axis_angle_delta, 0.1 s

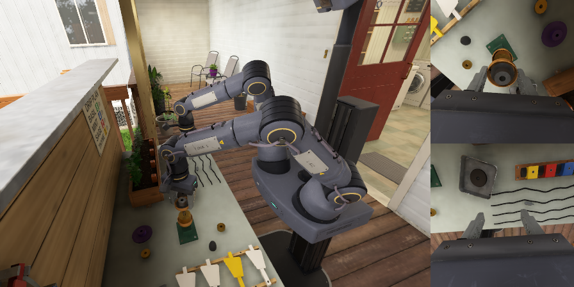R 452 -255 190, 0 0 -100, -1 -100 0, 71. L 535 15 158, 0 0 -100, 78 -62 0, 56. Base. Camera 568 536 690, -26 -83 -50, -95 31 -3

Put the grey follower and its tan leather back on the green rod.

right position: 0.0 0.0 0.0; rotation: -1.00 0.05 0.07 0.1
left position: 0.0 0.0 -0.7; gripper: 5.0
base: 0.0 0.0 0.0
